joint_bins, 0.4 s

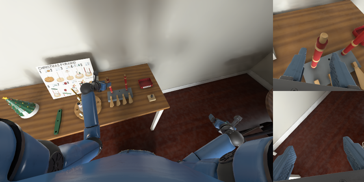R joints 60 -6 111 27 -63 144, 393 -567 113, 68 -35 -64, -45 -89 0, 94. L joints 15 8 111 23 -74 153, 616 269 196, 74 -20 -64, -26 -97 0, 48. Torso joints 750. Base. Head 3 54. Camera 102 4 826, 58 3 -81, 5 -100 0

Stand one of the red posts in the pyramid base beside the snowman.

128 128 128 128 128 128 255 120 138 97 125 151 126 129 128 128 128 128 128 128
